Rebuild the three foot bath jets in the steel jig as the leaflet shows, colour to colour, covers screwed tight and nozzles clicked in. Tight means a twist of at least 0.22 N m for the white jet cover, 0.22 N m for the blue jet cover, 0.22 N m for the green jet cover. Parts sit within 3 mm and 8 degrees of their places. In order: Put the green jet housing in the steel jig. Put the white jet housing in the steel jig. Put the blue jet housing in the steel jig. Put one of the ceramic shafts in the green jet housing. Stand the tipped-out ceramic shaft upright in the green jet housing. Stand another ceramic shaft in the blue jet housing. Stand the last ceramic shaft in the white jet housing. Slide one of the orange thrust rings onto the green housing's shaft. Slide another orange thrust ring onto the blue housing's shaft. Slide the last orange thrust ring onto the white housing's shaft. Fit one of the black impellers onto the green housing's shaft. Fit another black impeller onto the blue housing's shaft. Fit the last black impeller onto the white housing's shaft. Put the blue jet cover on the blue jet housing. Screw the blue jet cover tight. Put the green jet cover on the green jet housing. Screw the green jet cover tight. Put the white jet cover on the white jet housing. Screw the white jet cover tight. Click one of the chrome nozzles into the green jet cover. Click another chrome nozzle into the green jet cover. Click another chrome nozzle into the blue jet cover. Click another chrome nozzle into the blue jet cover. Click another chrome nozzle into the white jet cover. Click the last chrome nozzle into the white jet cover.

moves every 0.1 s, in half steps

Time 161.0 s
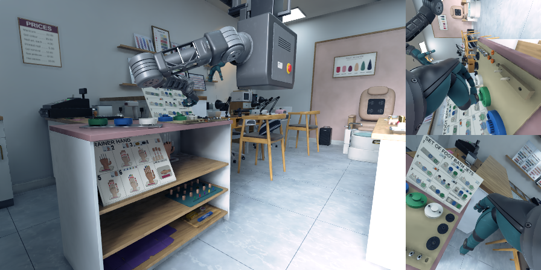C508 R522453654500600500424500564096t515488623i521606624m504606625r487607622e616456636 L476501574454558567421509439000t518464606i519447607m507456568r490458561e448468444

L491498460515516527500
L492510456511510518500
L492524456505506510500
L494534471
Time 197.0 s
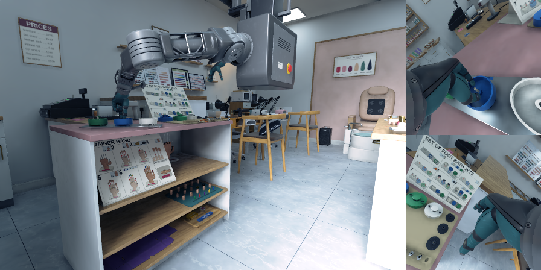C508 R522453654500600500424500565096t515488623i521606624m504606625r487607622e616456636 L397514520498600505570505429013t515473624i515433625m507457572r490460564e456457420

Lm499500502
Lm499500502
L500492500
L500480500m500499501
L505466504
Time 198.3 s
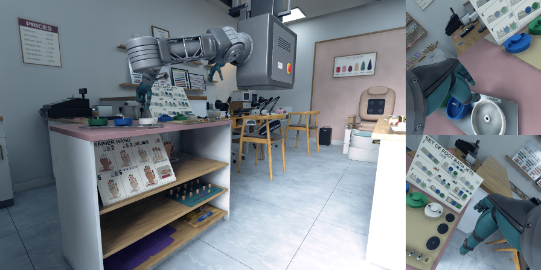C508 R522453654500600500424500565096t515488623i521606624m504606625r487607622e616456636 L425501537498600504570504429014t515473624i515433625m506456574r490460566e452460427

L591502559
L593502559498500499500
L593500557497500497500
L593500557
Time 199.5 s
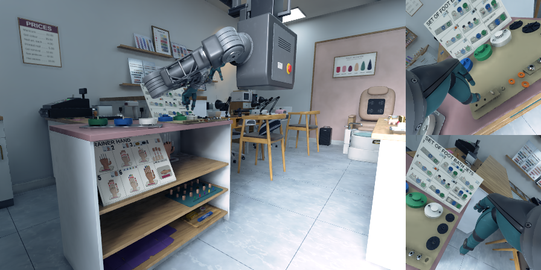C508 R522453654500600500424500565096t515488623i521606624m504606625r487607622e616456636 L481505572499600500570501429014t515473624i515433625m506456574r490460566e452478478

L528532517
L514530508
L504526501
L500516500
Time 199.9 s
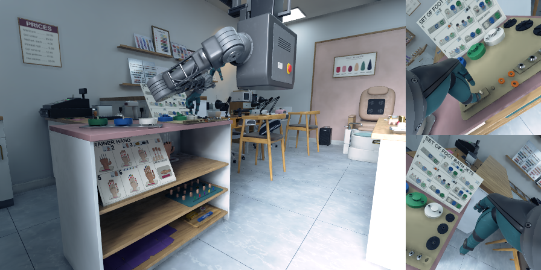C508 R522453654500600500424500565096t515488623i521606624m504606625r487607622e616456636 L485511574500600500570501429014t515473624i515433625m506456574r490460566e454482481

hold
hold
hold
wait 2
L498508501498500499500
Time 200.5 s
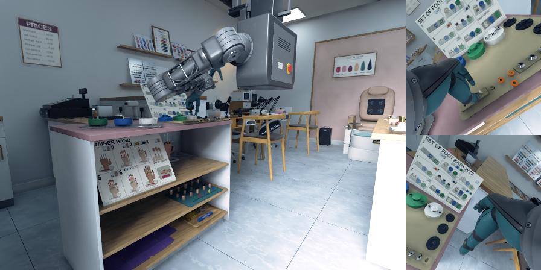C508 R522453654500600500424500565096t515488623i521606624m504606625r487607622e616456636 L485512574500600500570501429014t515473624i515433625m506456574r490460566e454482481

L497516503
L499520504
L499522502
L500518500
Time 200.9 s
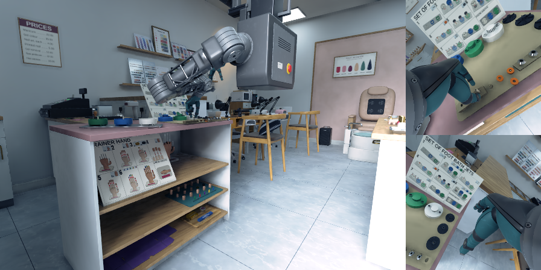C508 R522453654500600500424500565096t515488623i521606624m504606625r487607622e616456636 L485517575500600500570500429014t515473624i515433625m506456574r490460566e455483480

L500512500
L500506500
hold
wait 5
Lt500495500i501504500
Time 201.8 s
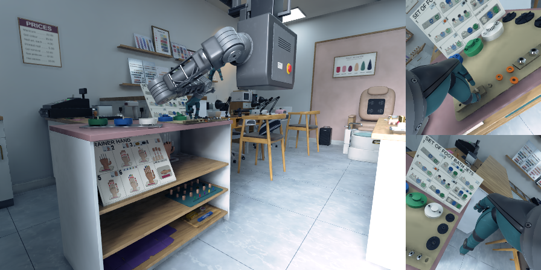C508 R522453654500600500424500565096t515488623i521606624m504606625r487607622e616456636 L485518575500600500570500429013t515473624i515433625m506456574r490460566e455484480

hold
Lt500495500i501504500
Lt500495500i500504500
Lt500496500i500504500
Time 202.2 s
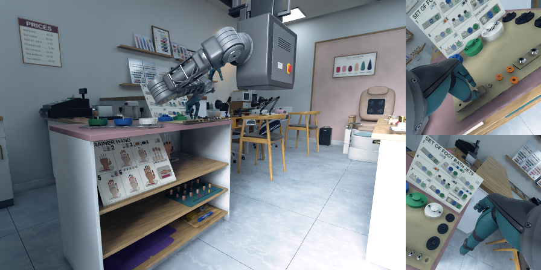C508 R522453654500600500424500565096t515488623i521606624m504606625r487607622e616456636 L485518575500600500570500429005t515467624i516438625m506456574r490460566e455484480

Lt500496500i500504500
Lt499495500i500505500
Li500504500
Lt500495500i501505500
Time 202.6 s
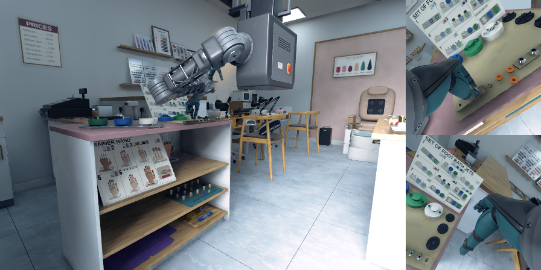C508 R522453654500600500424500565096t515488623i521606624m504606625r487607622e616456636 L485518575500600500570500429000t515463625i516443626m506456574r490460566e455484480

Lt501500500i500505500
Lt500498500i500502500
Lt501495498i501504498m500500499r500500499
Lt500493498m500500497r500500498
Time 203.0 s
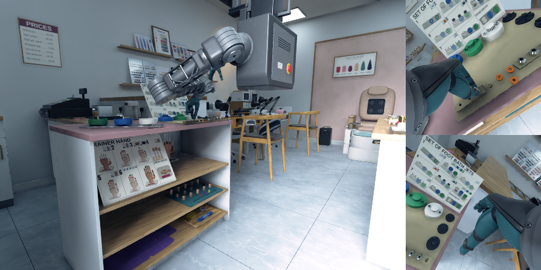C508 R522453654500600500424500565096t515488623i521606624m504606625r487607622e616456636 L485518575500600500570500429000t515462625i516445626m506456573r490460565e455484480

Lt500492498i501506499r500500497
Lm500500497r500500497
Li501507498m500500497
Lm500500497r500499498
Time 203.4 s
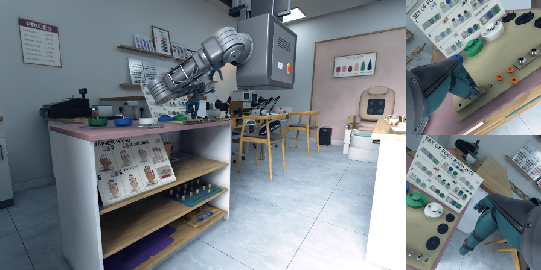C508 R522453654500600500424500565096t515488623i521606624m504606625r487607622e616456636 L485518575500600500570500429000t514461625i516445626m506456569r490460562e455484480

L500494500t501493498
L500480500r500499498
L497462497t501494498i500505498e491480503
L488448490
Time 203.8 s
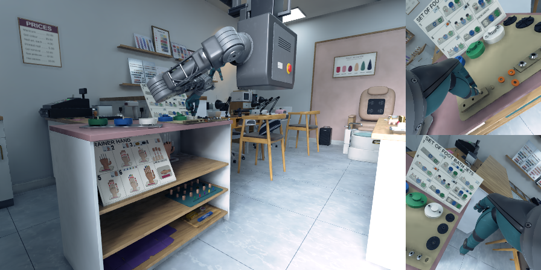C508 R522453654500600500424500564096t515488623i521606624m504606625r487607622e616456636 L484512574500600500570500429000t515459624i516447625m506456568r490459560e455482481

L471446477
L451450456r500500501
L434460441
L425472431
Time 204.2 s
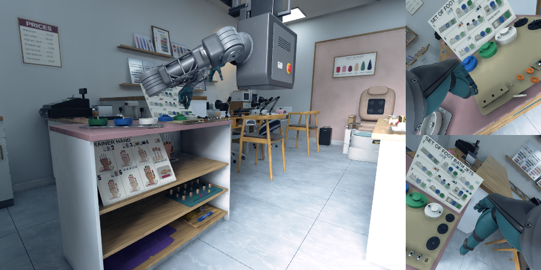C508 R522453654500600500424500564096t515488623i521606624m504606625r487607622e616456636 L475503566500600500570500429000t515458624i516447625m506456568r490459561e450476470

L419482428e482466392
L419486428e489460390
L419488428500500500500t501495499i501504499r500500499
L420490426t501496499
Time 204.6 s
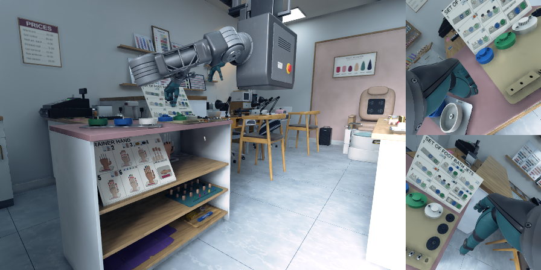C508 R522453654500600500424500564096t515488623i521606624m504606625r487607622e616456636 L455499548500600500570500429000t515458624i517447625m506456568r490459560e448469447

L418492425
L419494428
L423496431
L427500436r500500501
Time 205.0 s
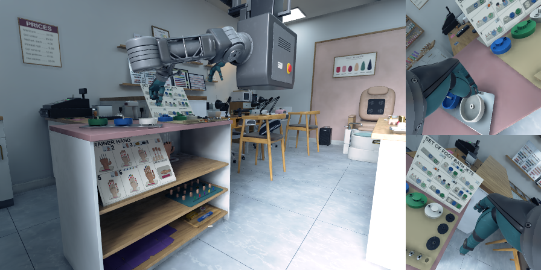C508 R522453654500600500424500564096t515488623i521606624m504606625r487607622e616456636 L438498533500600500570500429000t515458624i517447625m506456568r490459560e452460426

L438506444
L447514453t500497499i500503499
L462522466
L477532479
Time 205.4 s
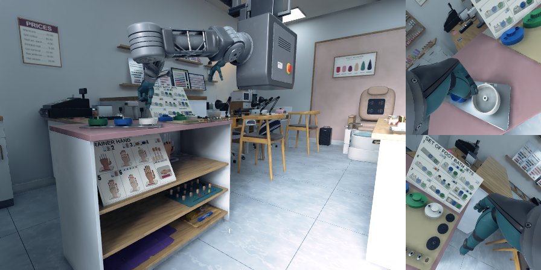C508 R522453654500600500424500564096t515488623i521606624m504606625r487607622e616456636 L428501524500600500570500429000t515459624i516447625m506456568r490459561e457453416

L490532491
L497526497
L498514499
L500506500
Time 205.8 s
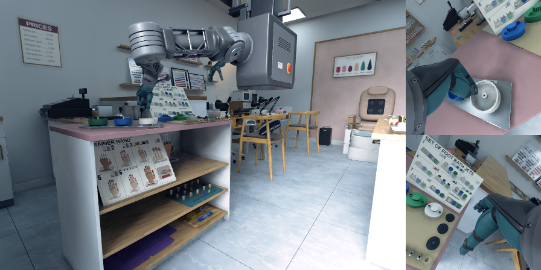C508 R522453654500600500424500565096t515488623i521606624m504606625r487607622e616456636 L427506523500600500570500429000t515459624i516447625m506456568r490459561e458454415

hold
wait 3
Rm500499500
Ri498500500m500485500r500492501
Ri496500500m500453485r500462496
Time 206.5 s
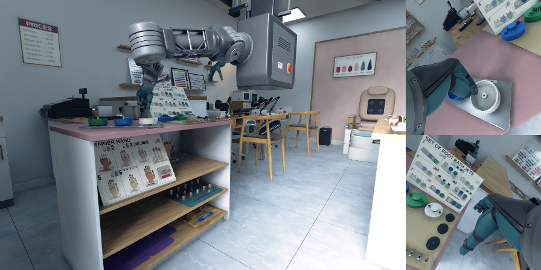C508 R522453654500600500424500565096t515488623i521606624m504603625r487605622e616456636 L427506523500600500570500429000t515459624i516447625m506456568r490459561e458454415

Ri495500500m501445465r502437471
Rm502457453r502446450
Ri498500500m502481463r503471453
Rr501495472
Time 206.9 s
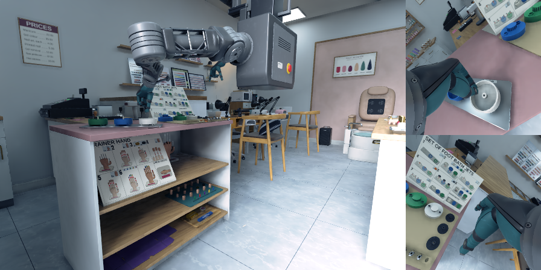C508 R522453654500600500424500565072t515488623i516604624m505546585r489541585e616456636 L427506523500600500570500429000t515459624i516447625m506456568r490459561e458454415

hold
Rr500501495
R508500502t500511501i499489501r500500498 L500494500i501502499
R520502504 L498480499
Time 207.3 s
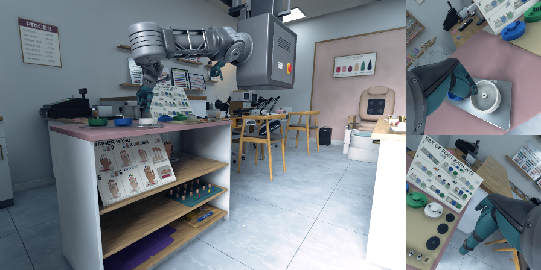C508 R523453654500600500424500564068t515490624i515603625m506543574r490540566e617456636 L427506523500600500570500429000t515459624i517447625m506456568r490459561e458454415

R538504507t500513501i500487501 L499464498
R553506512t500510497i500487490 L499450498
R569508514t500512490i500487486 L499432498
R586510520t501513483i501489483 L499418498501500502500i500503499
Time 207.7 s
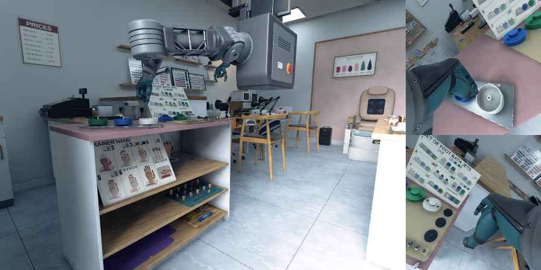C508 R534454656500600500424500565041t515507622i515582617m506543574r490540566e630454633 L427495523500600500570500429000t515458624i517446625m506456568r490459561e458451415

R594510520t501509485i502491490 L499410496505502506500
R590510519t501511491i502490496 L500412494507500506500
R588510518t500511497i501489500e612382419 L498412493508500509500
R594512520t501511499i500495500e595386405 L497406495512500514500
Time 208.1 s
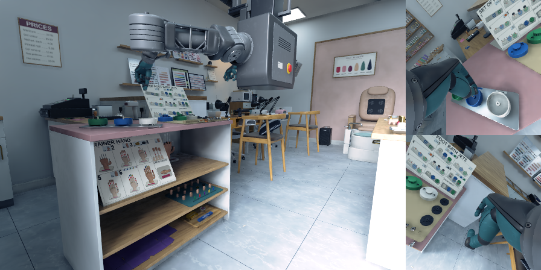C508 R554457660501600500423501564021t517521607i517570608m506543574r490540566e656434620 L426475522495600505570507429000t515458624i517446625m506456568r490459561e459447413

R604514521i501495500e581410399 L497398495516500517500
R605524519500500500500t500500499i501496498m500500499r500500499 L500396492515500519500
R603532519i500498500m500501500r500500499 L498396491515500519500
R598542515t500501500r500501500 L498398493517500520500
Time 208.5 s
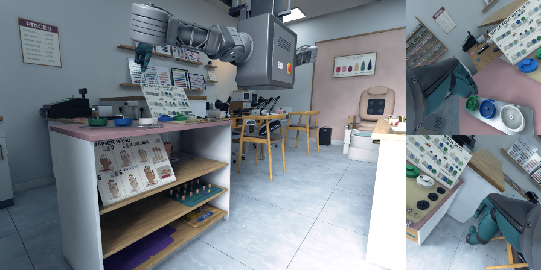C508 R576462665500600500423500564014t517525606i518565607m506543574r490540566e670420599 L425453520481597516568525431000t515458624i517446625m506456568r490459561e461442410

R595550512r500500501 L500402494517500520500
R588562506499502498500t500506498i501493497m500500499r500500499 L500410494514500517500
R582570504497504497500t500501500i500499500m500499500r500499500 L499418496511500514500
R573578501497504495500i500501500 L497428497509500511500e495496509
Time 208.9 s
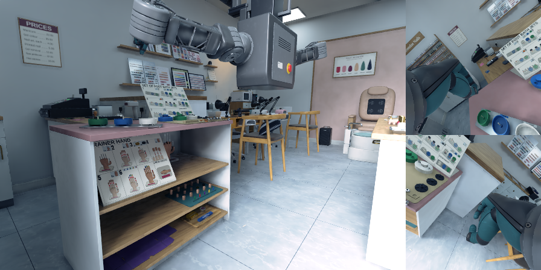C508 R594473666501600499424501565009t517529605i518563606m506544574r490540566e676418587 L425435520470592526564540434000t515458624i517446625m506456568r490459561e461441410

R566584497497504495500m500500501r500500501 L497440497508500509500e493494508
R557590492495504494500 L499452496505500506500
R547596489 L501462498503500503500
R541598487497504497500 L500472500503500503500
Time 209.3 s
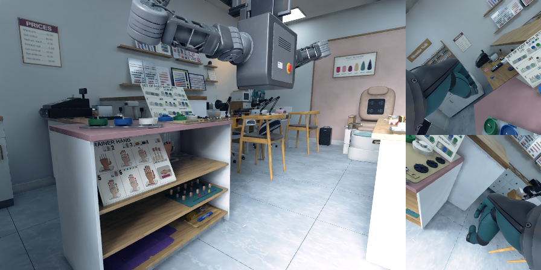C508 R608495665504600496426506567011t517528606i518566607m506543574r490540566e678418583 L424421519464588530561547436000t515458624i517446625m506456568r490459561e459440413

R537598482495504494500 L498482499
R534600479495504494500
R530600476495504494500 L500498500
R528598471495504494500
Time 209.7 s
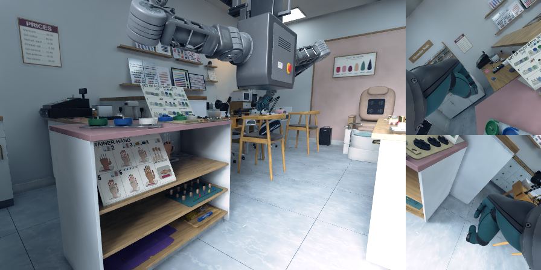C508 R616517660507599492429511569011t517528606i518566607m506543574r490540566e677419586 L424419519463588531561548437000t515458624i517446625m506456568r490459561e458440414

R525598466495504494500
R522598461495506494500
R519596458497506495500e485514537
R516594455497504497500e497534524
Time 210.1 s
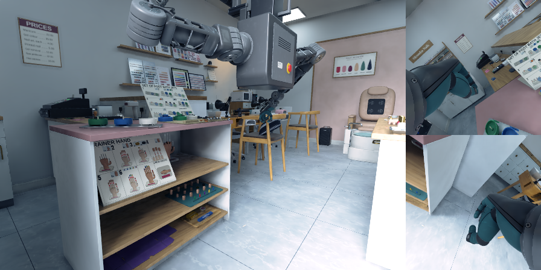C508 R621538651510599488432516572011t517528606i518566607m506543574r490540566e673421594 L424419519463588531561548437000t515458624i517446625m506456568r490459561e458440414

R513594450495504496500e507554512
R510592445495504494500e515568498
R507590442495504494500e522576484
R503588440497504495500e521580477
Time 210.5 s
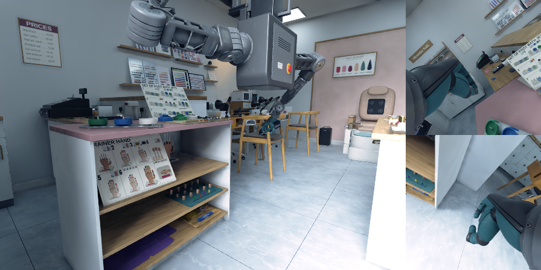C508 R624558639513598484435520573011t517528606i518566607m506543574r490540566e676435594 L424419519463588531561548437000t515458624i517446625m506456568r490459561e458441414

R503584442497504495500e516576475 Le499500498
R501562454
R500538471498502499500e496524505
R502528480499502498500e480496538 Le505496497
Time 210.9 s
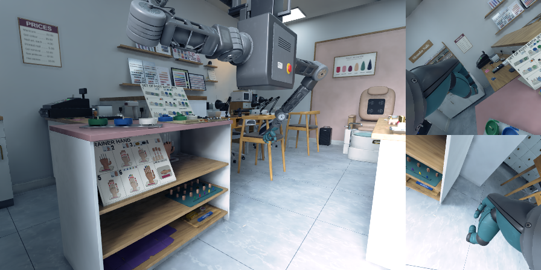C508 R624572629515597483437523574011t517528606i518566607m506543574r490540566e678447592 L424419519463588531561548436000t515458624i517446625m506456568r490459561e458441414

R503528482e469482560
R500528479e461486566
R499532475498502499500e455494568
R500538473e448504570
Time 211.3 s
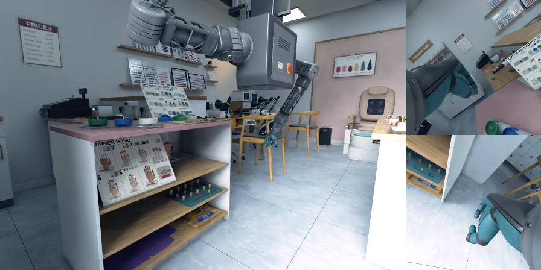C508 R625579625516597482438524574011t517528606i518566607m506543574r490540566e670444605 L424419519463588531561548437000t515458624i517446625m506456568r490459561e458440414

R498542470498502499500e442516566
R497542470e445524557
R498540470 L500500500
R501536475
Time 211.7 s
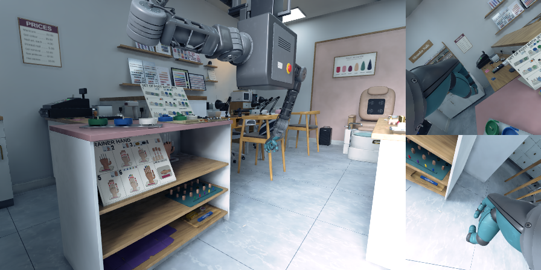C508 R624587619516597481438525574011t517528606i518566607m506543574r490540566e658449618 L424419519463588531561548437000t515458624i517446625m506456568r490459561e458440414

R501526482498502499500
R500514487
R501506496
hold
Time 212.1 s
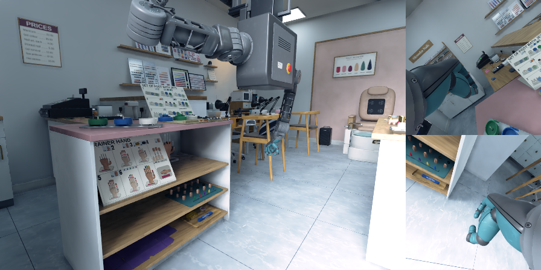C508 R625591615516597480439526575011t517528606i518566607m506543574r490540566e653452621 L424419519463588531561548437000t515458624i517446625m506456568r490459561e458440414

hold
hold
hold
R499502502501498498500
R500506506501496496500
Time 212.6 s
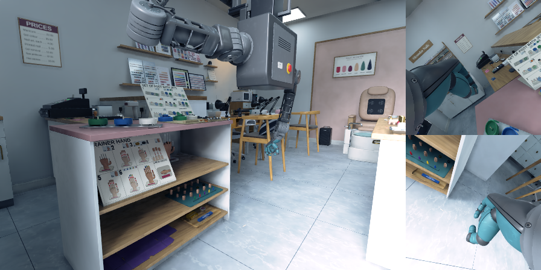C508 R625592615517597480439526574011t517528606i518566607m506543574r490540566e653452621 L424419519463588531561548437000t515458624i517446625m506456568r490459561e458440414

R502512513500494494500
R501518519500490492500e488512507
R499524525500488487500e486520506
R496530526500486487500
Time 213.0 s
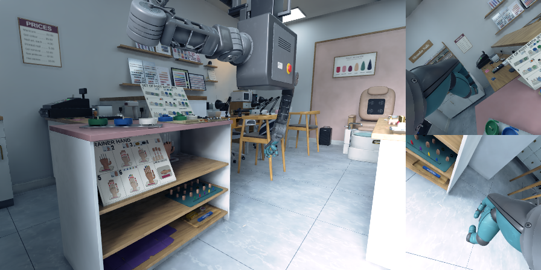C508 R625596620526595482435531569011t517528606i518566607m506543574r490540566e650455623 L424419519463588531561548437000t515458624i517446625m506456568r490459561e458440414

R491534529500484487500e471528512
R483538528498482487500e467532513
R477544522495480488500e466540509
R466548517493480489500e465546506
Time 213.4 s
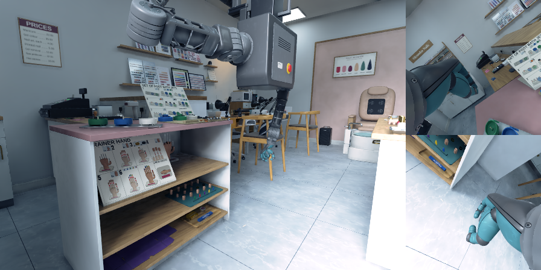C508 R622605625537592484429539559011t517528606i518566607m506543574r490540566e643462625 L424419519463588531561548437000t515458624i517446625m506456568r490459561e458440414

R458552508492482493500e464552502
R448556501490484497500e464558495
R440558490489484501500e464562489
R433560480488486505500e468564482
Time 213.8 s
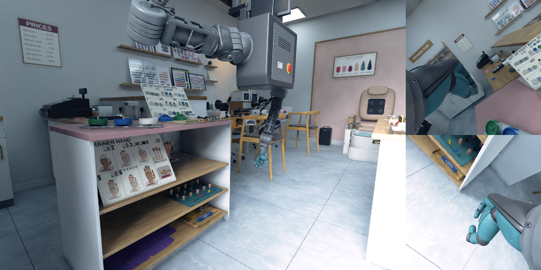C508 R610618624540590481423544546011t517528606i518566607m506543574r490540566e635475625 L424419519463588531561548437000t515458624i517446625m506456568r490459561e458440414

R429560472487490509500e470570474
R429560464488494513500e474570467
R431560460490496518500e479570458
R436558456492500519500e484570449
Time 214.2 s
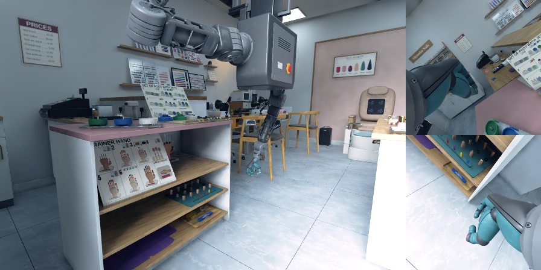C508 R594631616531592474417539539011t517528606i518566607m506543574r490540566e628490618 L424419519463588531561548437000t515458624i517446625m506456568r490459561e458440414

R447554455494506519500e488566444
R459552456498510520500
R472552460501514517500
R493550462504518514500e497554432
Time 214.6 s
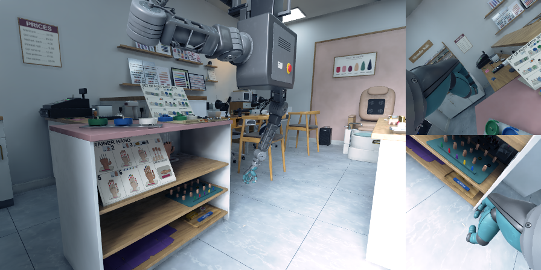C508 R585641608518594471416530544011t517528606i518566607m506543574r490540566e626504605 L424419519463588531561548437000t515458624i517446625m506456568r490459561e458440414

R508548465507520511500e499546435
R524550468511522505500e502544425
R543546463511522499500e505538428
R553538464509522497500e504528437
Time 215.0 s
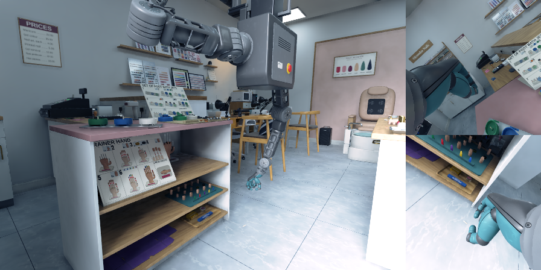C508 R590651600510596474423524559011t517528606i518566607m506543574r490540566e626513591 L424419519463588531561548437000t515458624i517446625m506456568r490459561e458440414

R560534468511520493500e505524441
R562530468509518490500
R560524468507516490500
R555518471507512490500
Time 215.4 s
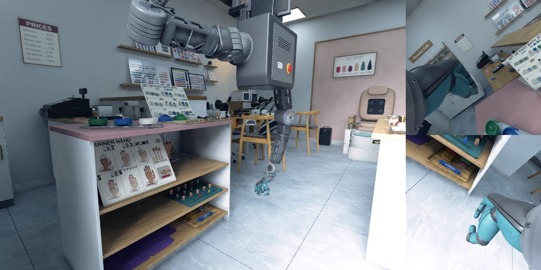C508 R604658592513597479434525571011t517528606i518566607m506543574r490540566e627517579 L424419519463588531561548437000t515458624i517446625m506456568r490459561e458440414

R545514476505510491500
R532510483502506494500
R519504491501504496500
hold
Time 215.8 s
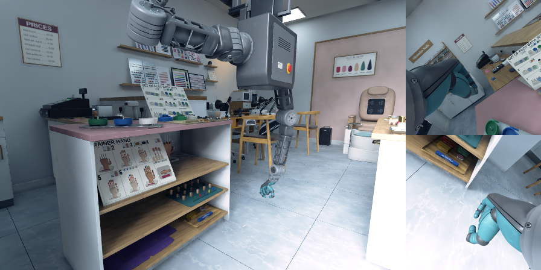C508 R611660589516597480439526575011t517528606i518566607m506543574r490540566e628518574 L424419519463588531561548437000t515458624i517446625m506456568r490459561e458440414

hold
hold
hold
B508500500
B522500500
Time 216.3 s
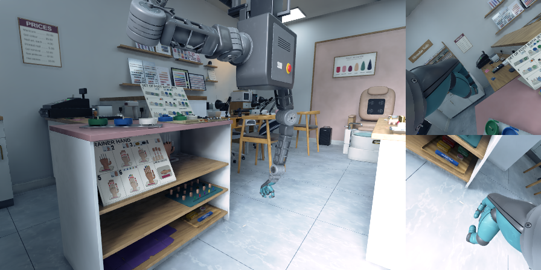C508 R611660589517596479439527575011t517528606i518566607m506543574r490540566e627518575 L423419520464588531561547436000t515458624i517446625m506456568r490459561e457440414

R492500506 B536500500
B548500500
B556500500
B558500499
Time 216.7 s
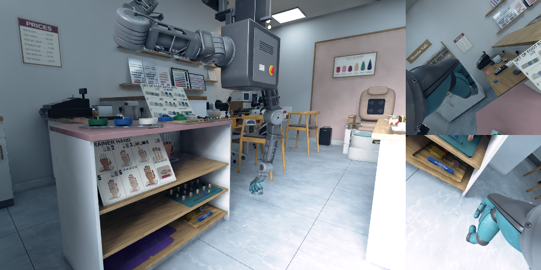C508 R593660604516597480439526575011t517528606i518566607m506543574r490540566e612518587 L406419535463588531561548437000t515458624i517446625m506456568r490459561e443440427

B556500499
B549500500
B538500500
B524500500
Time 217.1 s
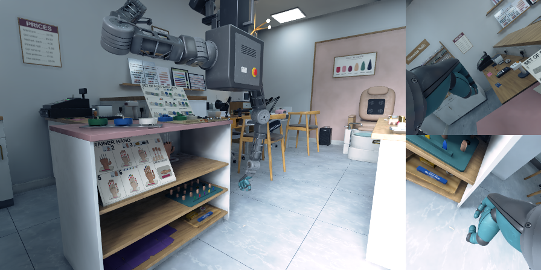C508 R576660618516597480439526575011t517528606i518566607m506543574r490540566e596518601 L390418548463588531561548436000t515458624i517446625m506456568r490459561e426440441

hold
hold
hold
hold
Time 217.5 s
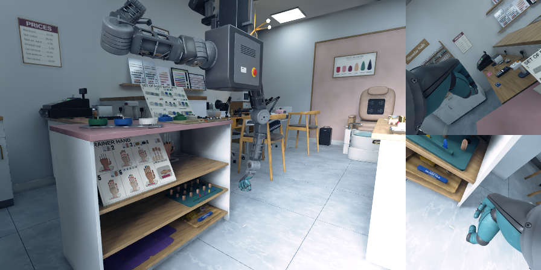C508 R578660617517596479439526575011t517528606i518566607m506543574r490540566e594518603 L391419548464588531561548436000t515458624i517446625m506456568r490459561e424440443

hold
hold
hold
hold
